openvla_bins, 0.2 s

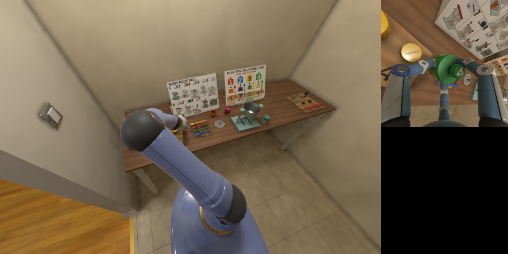R -55 -29 866, 12 -3 99, 91 -39 -12, 52, tips 0 -34 147, 29 17 146, -31 17 147. Base. Head -14 50. Camera 786, 0 -64 -77

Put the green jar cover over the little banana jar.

104 129 127 128 110 108 67 128 128 128 128 128 128 128 128 128 128 128 128 128 128
